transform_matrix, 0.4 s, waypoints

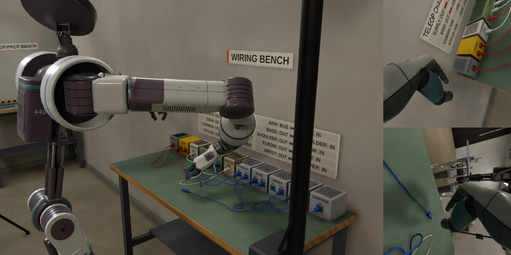R 525 -69 93, -14 69 -71, -98 -19 2, 14, tips 21 34 154, 23 82 155, 9 54 93. L 758 582 204, 21 32 -92, -83 56 0, 14, tips 21 -34 153, 23 -83 155, 9 -54 93. Base. Camera -370 -1276 739, 58 77 -27, 80 -60 -2
right matrix: 0.123 -0.982 -0.143 0.525 -0.703 -0.188 0.686 -0.069 -0.701 0.016 -0.713 0.093; gripper: 0.014; thumb: 0.021 0.034 0.154; index: 0.023 0.082 0.155; middle: 0.009 0.054 0.093
left matrix: -0.519 -0.828 0.213 0.758 -0.765 0.561 0.316 0.582 -0.381 0.001 -0.925 0.204; gripper: 0.014; thumb: 0.021 -0.034 0.153; index: 0.023 -0.083 0.155; middle: 0.009 -0.054 0.093
base: 0.000 0.000 0.000

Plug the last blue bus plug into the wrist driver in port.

right matrix: 0.158 -0.969 -0.188 0.515 -0.697 -0.245 0.674 -0.054 -0.700 0.024 -0.714 0.090; thumb: 0.022 0.034 0.154
left matrix: -0.520 -0.827 0.212 0.757 -0.765 0.562 0.316 0.581 -0.380 0.003 -0.925 0.203
